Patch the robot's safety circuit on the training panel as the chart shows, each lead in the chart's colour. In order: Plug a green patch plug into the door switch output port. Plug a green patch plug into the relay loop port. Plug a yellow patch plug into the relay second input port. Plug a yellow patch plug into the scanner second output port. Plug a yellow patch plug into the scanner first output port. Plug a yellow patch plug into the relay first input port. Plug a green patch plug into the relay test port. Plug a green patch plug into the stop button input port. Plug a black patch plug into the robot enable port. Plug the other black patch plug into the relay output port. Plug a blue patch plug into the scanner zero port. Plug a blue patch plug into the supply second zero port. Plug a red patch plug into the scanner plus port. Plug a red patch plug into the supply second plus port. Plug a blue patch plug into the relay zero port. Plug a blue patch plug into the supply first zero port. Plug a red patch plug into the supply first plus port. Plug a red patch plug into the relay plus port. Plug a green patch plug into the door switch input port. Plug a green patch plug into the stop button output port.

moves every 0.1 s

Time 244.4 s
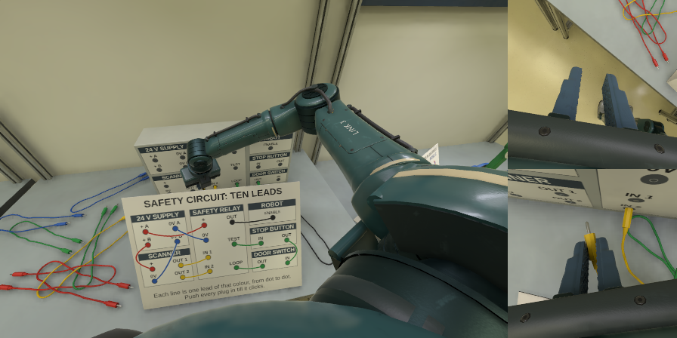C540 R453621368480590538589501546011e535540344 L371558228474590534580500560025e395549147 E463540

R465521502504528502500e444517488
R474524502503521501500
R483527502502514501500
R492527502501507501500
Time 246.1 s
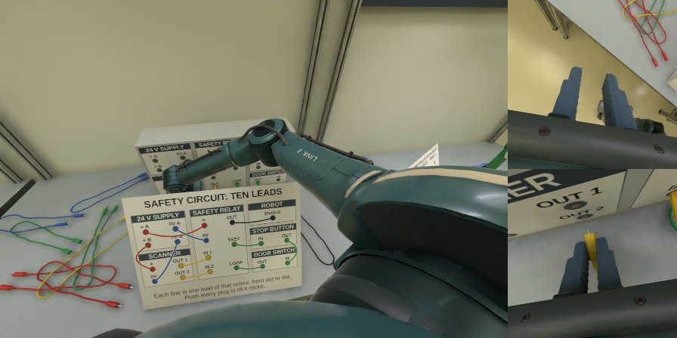C540 R441639372491587548599501517011e512556336 L371559228474590534580500560025e395549147 E463540

R499500505
R499500506
R499500505
R499500506
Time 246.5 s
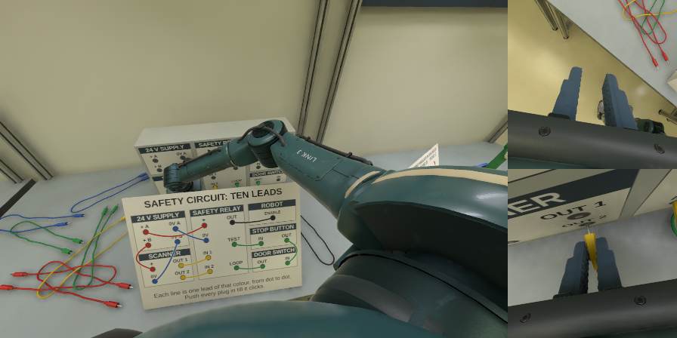C540 R441639374491587548599501517011e511556336 L371559229474590534580500560025e395549147 E463540

R499499507
R499499508
R499499510e497498499
R499499509
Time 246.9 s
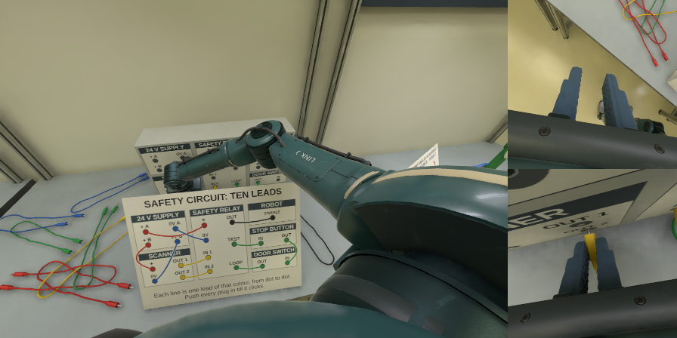C540 R440639376491588547599500517011e510556336 L371559229474590534580500560025e395549147 E463540

R499499511
R499499512
R499499513
hold
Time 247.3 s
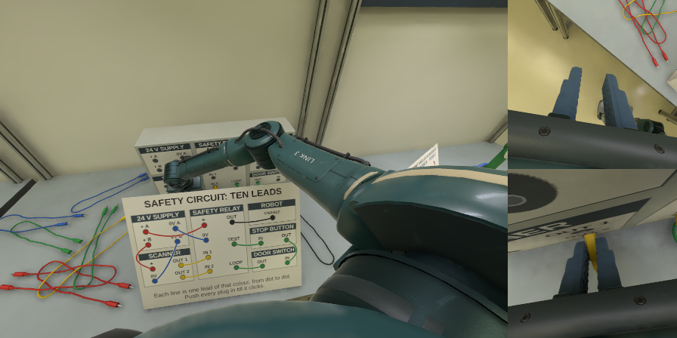C540 R440639377492588546599500517011e509557335 L371559229474590534580500560025e395549147 E463540

hold
hold
R500499505
R501499502502500501511
R501499501
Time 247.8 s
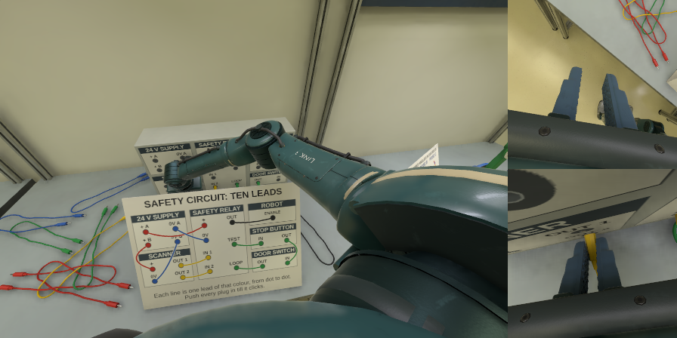C540 R440638377491588547599501517013e510556335 L371559228474590534580500560025e395549147 E463540

hold
hold
hold
hold
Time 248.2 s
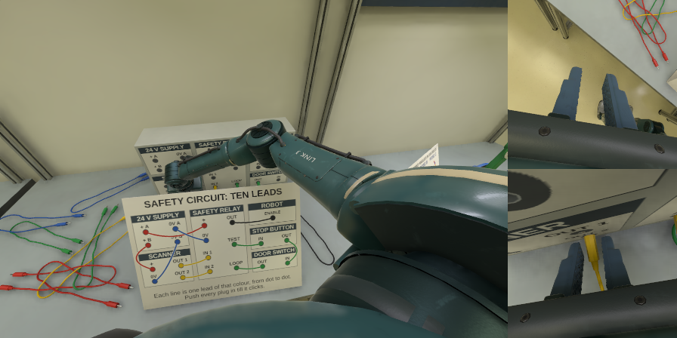C540 R441638377491587548598501517022e510556335 L371559228474590534580500560025e395549147 E463540

R500496498
R501490495
R502479492499500499500
R505469488497500499503
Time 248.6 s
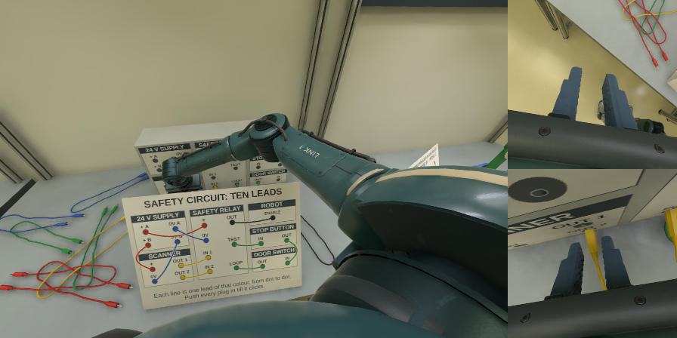C540 R441632374491588547598500517023e512553337 L371559228474590534580500560025e395549147 E463540

R510460483493499499500e518471511
R515453480488497498500e523467511 Le501498498
R521447478481496495500e528468509
R526445476477495494500
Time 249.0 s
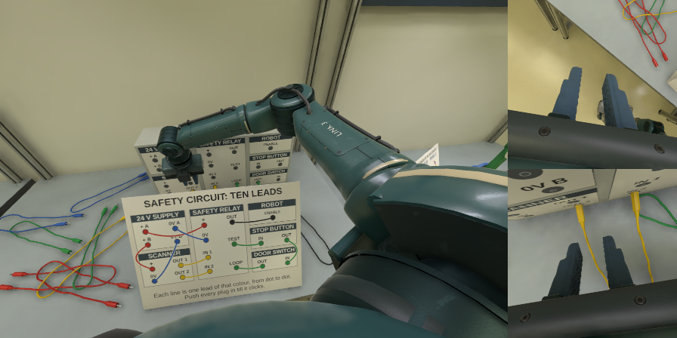C540 R448611365494596528598500521025e522539341 L371558229474590534580500560025e395548147 E463540

R531447477478494494500
R536449481482494495500
R544458488490493497500
R552466495497492499500e554482501
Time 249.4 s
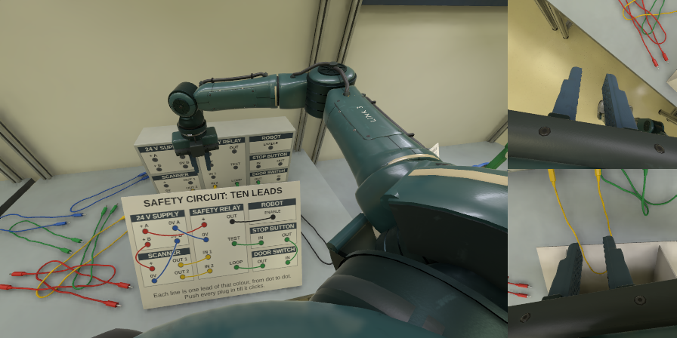C540 R465591358497600508595501531025e538531343 L371558229474590534580500560025e395548147 E463540

R558473502503491501500
R562478505508491503500
R564480506510491504500
R563479506510491504500
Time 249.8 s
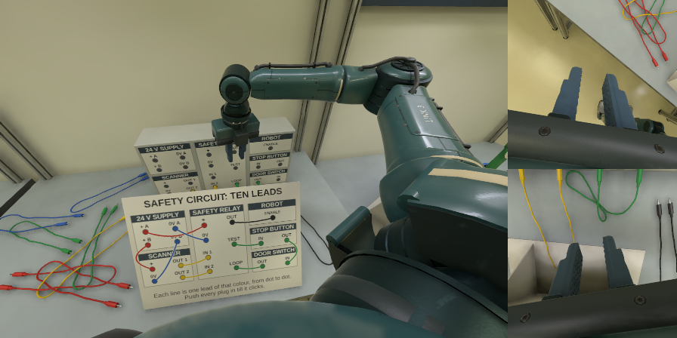C540 R491582360490598519590501543025e567529340 L371559228474590534580500560025e395548146 E463540

R562478505509491504500
R561477503509492504500
R560475498508493504500
R558472493507494504500
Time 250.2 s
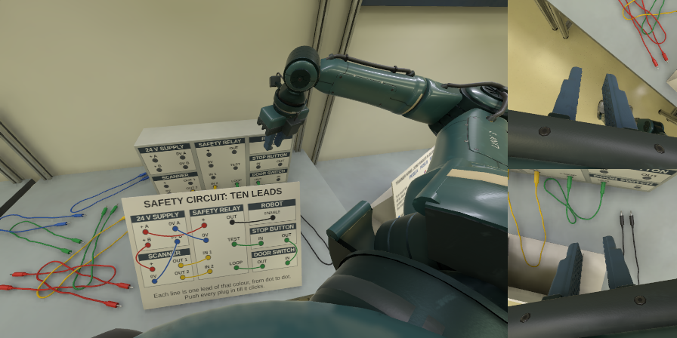C540 R517571360481594530585500553025e595536326 L371558228474590534580500560025e395548146 E463540

R554470488506494503500
R549471486505495502500
R539476487503496502500
R529483491502498501500
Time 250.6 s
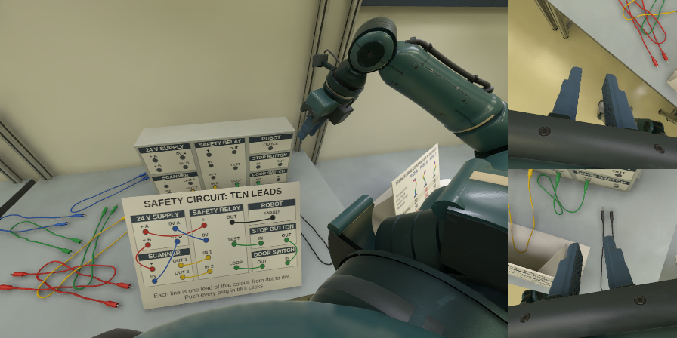C540 R536560354475590534581500559025e609545310 L371558229474590534580500560025e395548147 E463540

R516491495501499500500
hold
hold
hold
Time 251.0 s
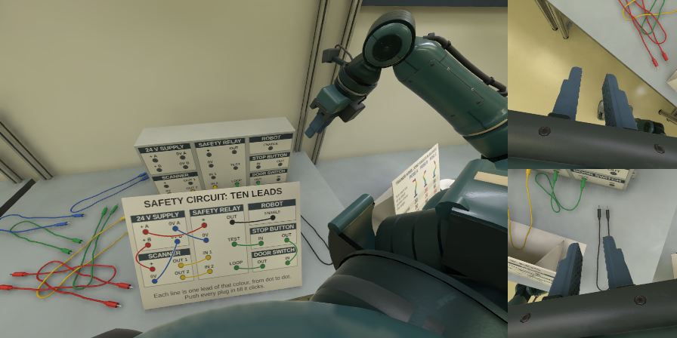C540 R539559354475590535580500559025e611547307 L371558228474590534580500560025e395548146 E463540

B500500498
B501503489
B503508472
B505513455
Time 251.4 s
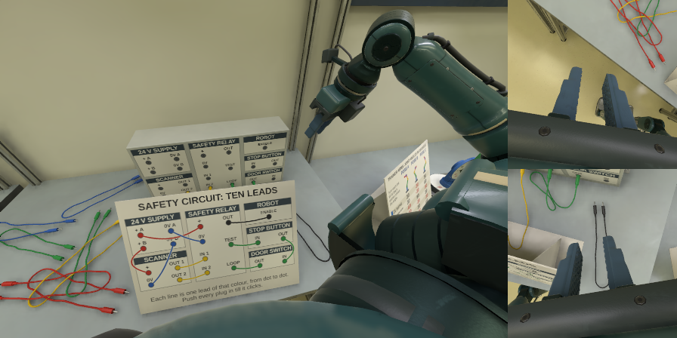C540 R539559354475590535580500559025e610547309 L371558228474590534580500560025e397548145 E463540

B506515444
B507515443
B506513451
B504510466
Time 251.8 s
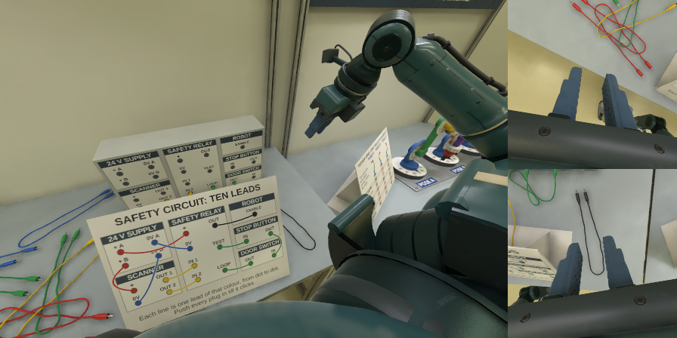C540 R539559354475590535580500559025e610547308 L371558228474590534580500560025e397548145 E463540

B501505483
B500504487
B501507474
B502512456
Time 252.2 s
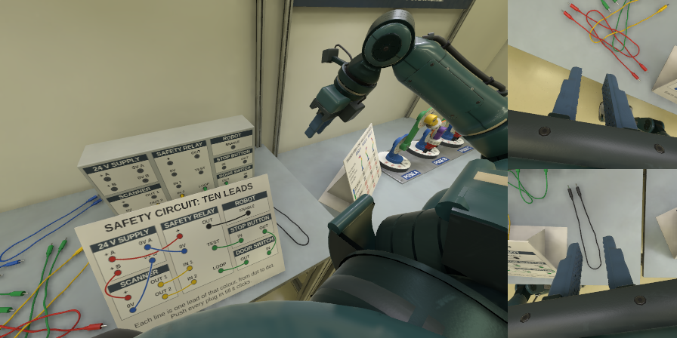C540 R539559354475590535580500559025e610547309 L371558228474590534580500560025e397548145 E463540

B503516445
B503517444
B502515452
B501510468
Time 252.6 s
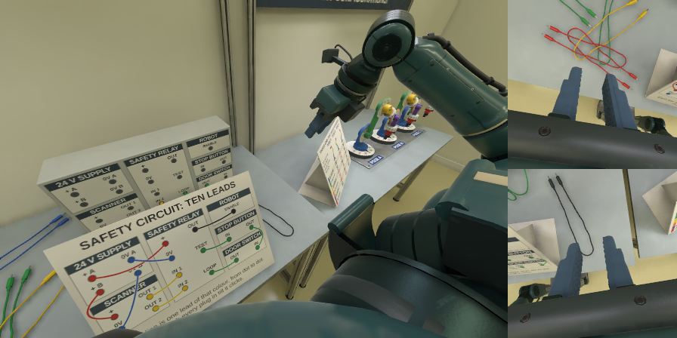C540 R539559354475590535580500559025e610547309 L371559229474590534580500560025e397548146 E463540

B500504485
B500503486
B500508472
B499513454
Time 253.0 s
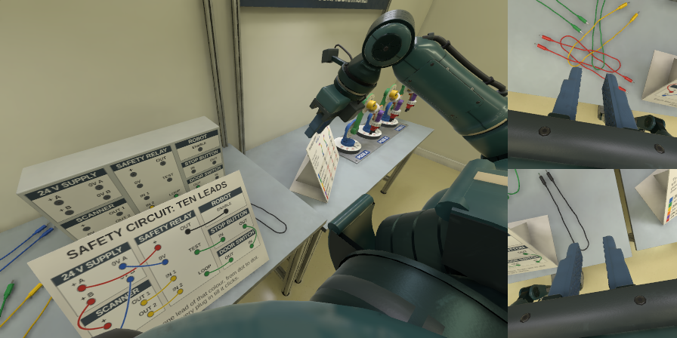C540 R539559354475590535580500559025e610547309 L371558228474590534580500560025e397548145 E463540

B499516444
B499517442
B499515450
B499510466
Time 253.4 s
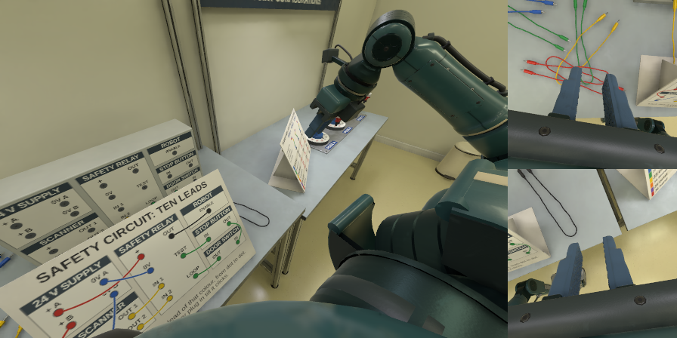C540 R539559354475590535580500559025e610547309 L371559229474590534580500560025e397548146 E463540

B500504484
B499503487
B498507474
B496512456
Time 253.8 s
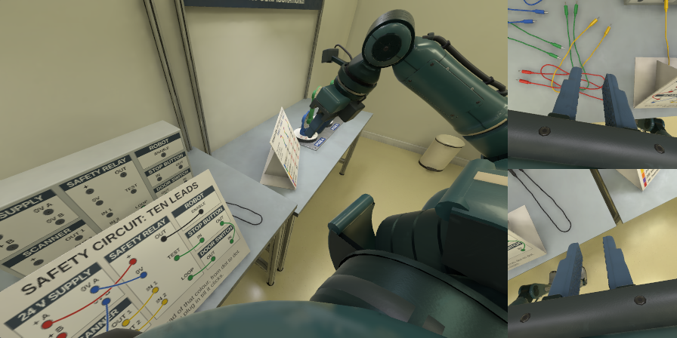C540 R539559354475590535580500559025e610547309 L371558228474590534580500560025e397548145 E463540

B495516444
B495516442
B496514449
B497510464
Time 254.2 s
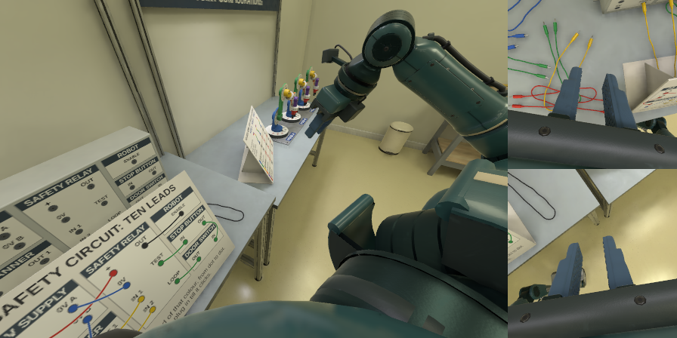C540 R539559354475590535580500559025e610547309 L371558229474590534580500560025e397548146 E463540

B499505483
hold
hold
hold
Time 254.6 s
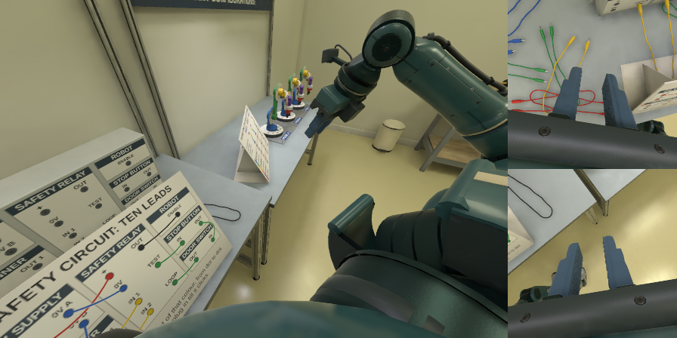C540 R539559354475590535580500559025e611547307 L371558228474590534580500560025e395548146 E463540

hold
hold
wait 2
E505500
E524500
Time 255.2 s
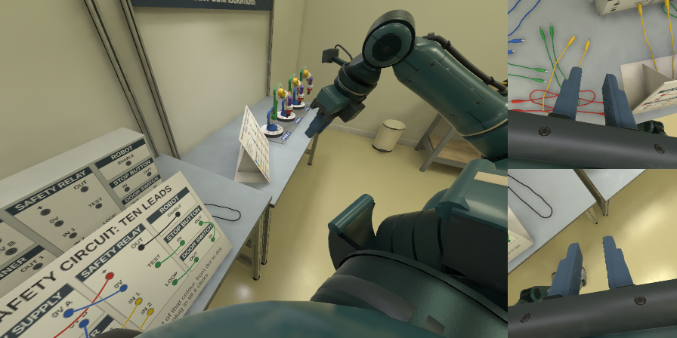C540 R539559354475590535581500559025e611547307 L371558229474590534580500560025e395548147 E464540

E553500
E586500
E616500
E638500
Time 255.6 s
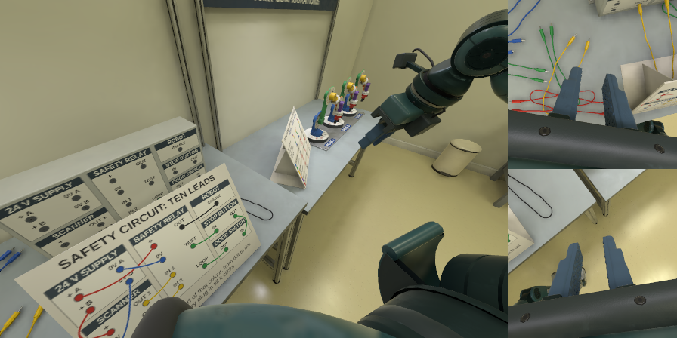C540 R575559337487590541595500532025e630547270 L377558268486590541594500533025e375548183 E481540

E650500
E652500
E642500
E622500
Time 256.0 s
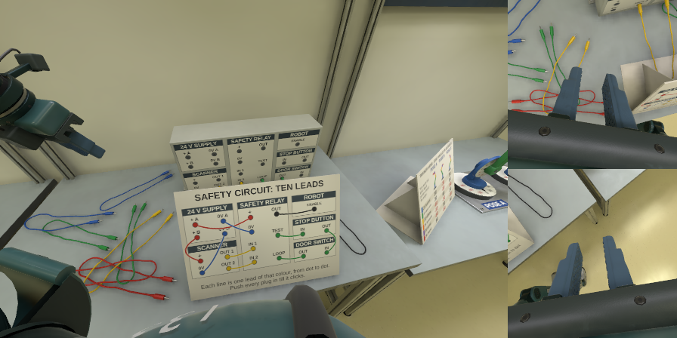C540 R625559271514590541595500469025e629547185 L426558335513590541595500470025e373548267 E518540

E594500
E559500
hold
hold
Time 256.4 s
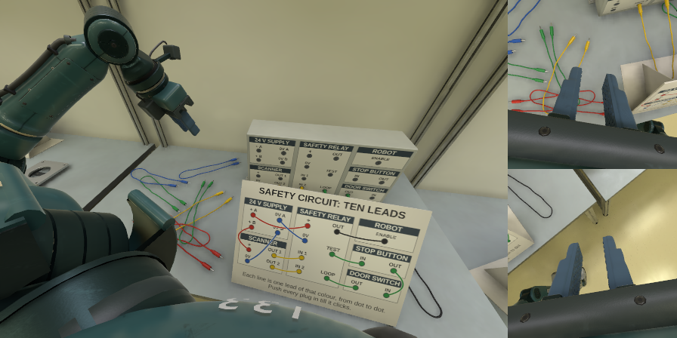C540 R632559229526590534580500440025e609547147 L464558354525590535581500441025e393548307 E537540

hold
hold
hold
hold
L498506499500503500500
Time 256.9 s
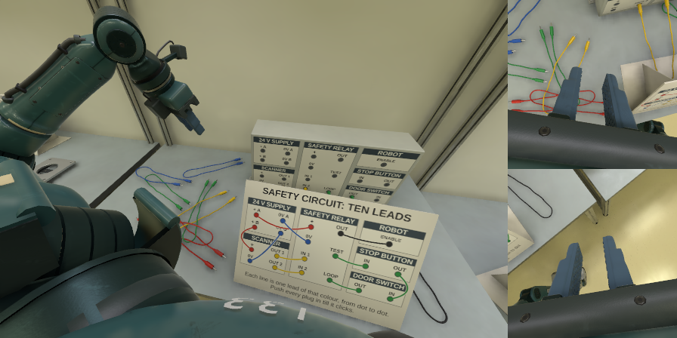C540 R632559228526590534579500439025e608547145 L465559354526590534580500440025e393548308 E537540

L495513498500506500500
L489525496500511500500
L484536493500516500500
L479546490499521501500e486528459
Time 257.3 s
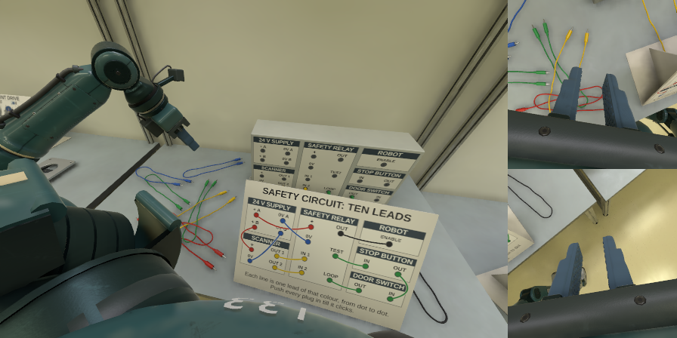C540 R632559228526590534579500439025e608547145 L460571352532590529567500426025e389555299 E537540

L475552488499524501500e490528457
L473556487500525501500e493525455
L472556486500525501500e495519458
L471554486500526501500e498514465
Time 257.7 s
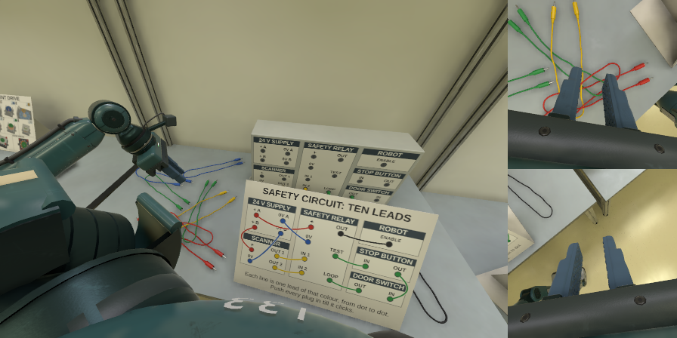C540 R632559228526590534579500439025e608547145 L448595346539591514535500406025e386565280 E537540

L470553485500526501500e499511470
L467551484500525500500e500509473
L464548482501524498500e501506476
L464544482501522496500e502506480
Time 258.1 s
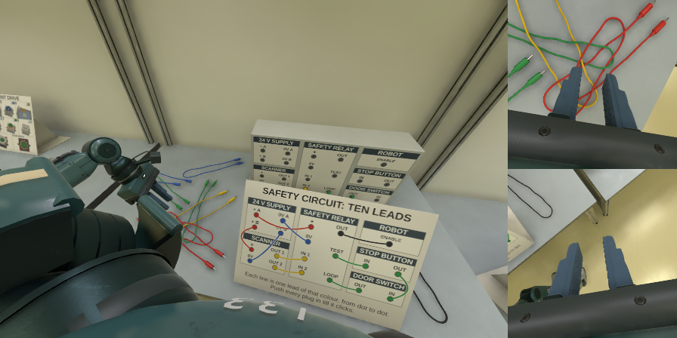C540 R632559228526590534579500439025e608547145 L434616338544590500500500400025e386569268 E537540

L466541483500519496500e500500487
L473536487500514497500e498494496
L482530491500510498500e498495500
L491521495
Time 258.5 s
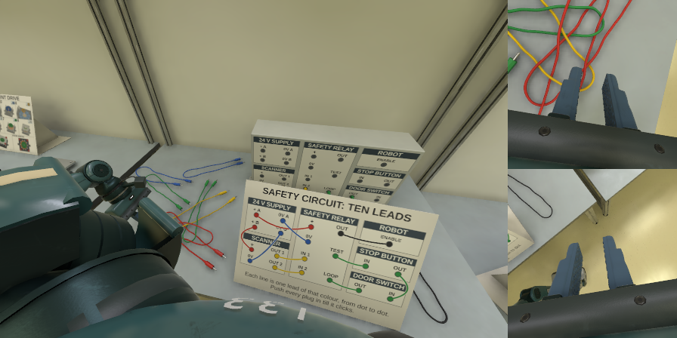C540 R632559228526590534579500439025e608547145 L423631333547588491481500402025e386568265 E537540

L497512499
L499506500
hold
hold
hold
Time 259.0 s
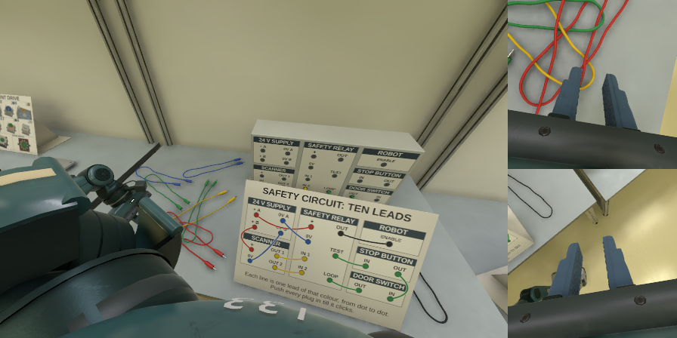C540 R632559228526590534579500439025e608547146 L423633333547588491481500402025e386569266 E537540

L502505499500500500488
L504513497
L506522495
L506527494500501500500e499498505
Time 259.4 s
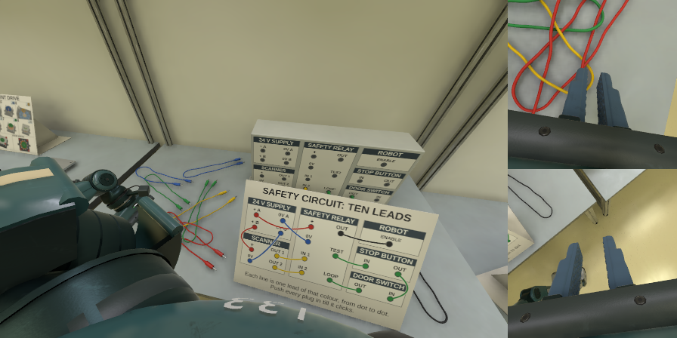C540 R632559228526590534579500439025e608547146 L424638331547588491481500402013e387570266 E537540

L505525495e499497507
L503520497
L501511499
L500504500
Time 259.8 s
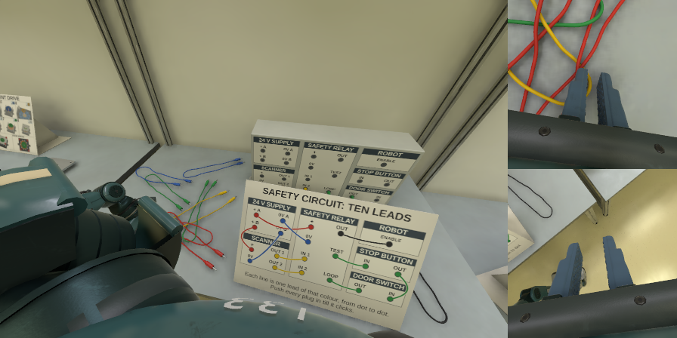C540 R632559228526590534579500439025e608547145 L426647330547588490480500402013e387570268 E537540

hold
hold
hold
L500501500
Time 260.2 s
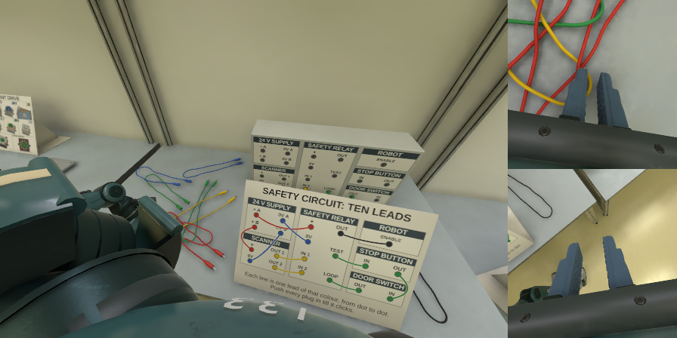C540 R632559228526590534579500439025e608547146 L426647330547588490480500402013e387570268 E537540

L500503500
L500505500
L500500500
hold
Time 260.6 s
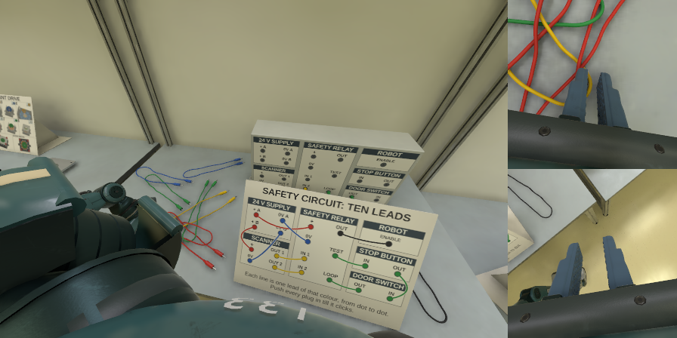C540 R632559228526590534579500439025e607547146 L426647330547588491480500402013e387570268 E537540

hold
hold
hold
hold
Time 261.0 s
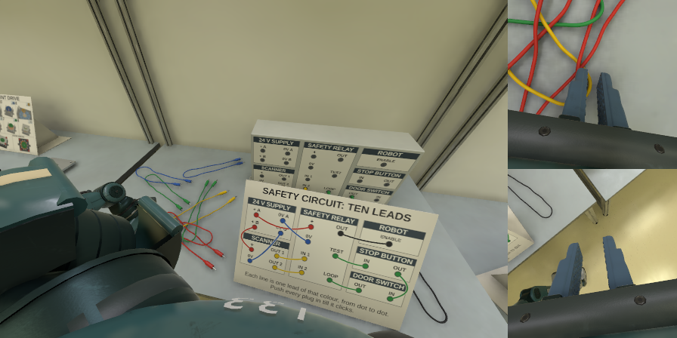C540 R632559228526590534579500439025e608547146 L426647330547588490480500402013e387570268 E537540

L500500500500500500487
hold
hold
hold
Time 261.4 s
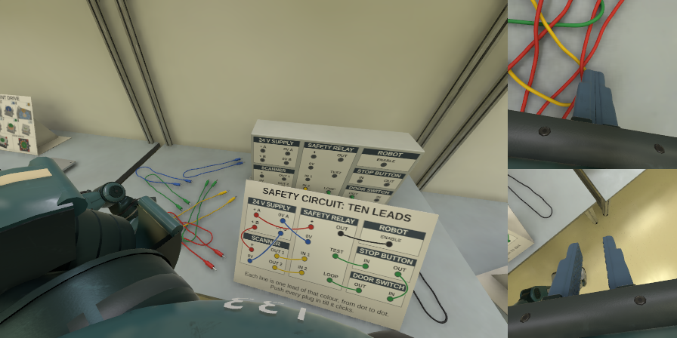C540 R632559228526590534579500439025e608547146 L426647330547588491480500402000e387570268 E537540

hold
hold
hold
hold
L500501500500500500530
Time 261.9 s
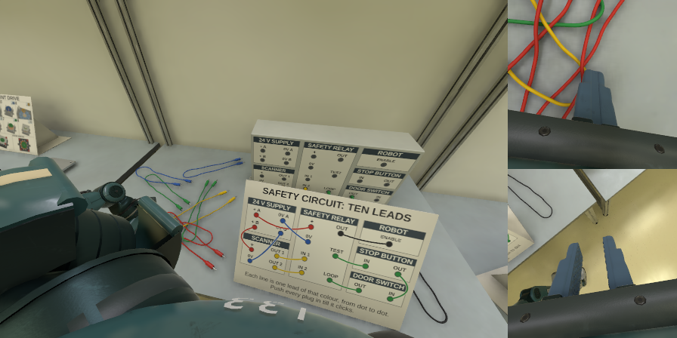C540 R632559228526590534579500439025e608547146 L426647330547588491480500402000e387570268 E537540

hold
hold
hold
hold
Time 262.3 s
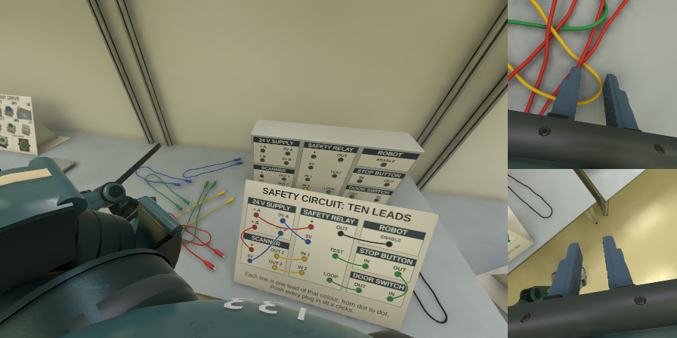C540 R632559228526590534579500439025e608547146 L426647330547588491480500402030e387570268 E537540

hold
L500500499
L500496499
L500494500
